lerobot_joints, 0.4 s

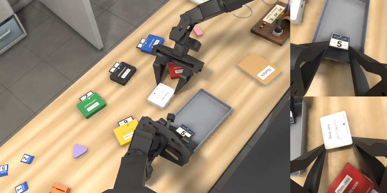R joints 35 45 75 43 50 91, 469 -57 15, -6 58 -81, 99 14 2, 54. L joints 46 29 108 66 29 79, 341 50 19, 0 -64 -77, -100 2 -2, 43. Camera 81 352 790, 44 -36 -82, -74 -66 -11
{"right_j1.pos": 34.8, "right_j2.pos": 45.2, "right_j3.pos": 74.6, "right_j4.pos": 42.5, "right_j5.pos": 49.8, "right_j6.pos": 91.1, "right_grip.pos": 82, "left_j1.pos": 45.9, "left_j2.pos": 28.9, "left_j3.pos": 107.6, "left_j4.pos": 66.3, "left_j5.pos": 29.1, "left_j6.pos": 78.6, "left_grip.pos": 65}

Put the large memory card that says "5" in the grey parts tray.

{"right_j1.pos": 34.8, "right_j2.pos": 45.4, "right_j3.pos": 74.6, "right_j4.pos": 42.1, "right_j5.pos": 49.8, "right_j6.pos": 91.5, "right_grip.pos": 100, "left_j1.pos": 45.7, "left_j2.pos": 29.3, "left_j3.pos": 107.6, "left_j4.pos": 66.3, "left_j5.pos": 29.1, "left_j6.pos": 78.6, "left_grip.pos": 87}
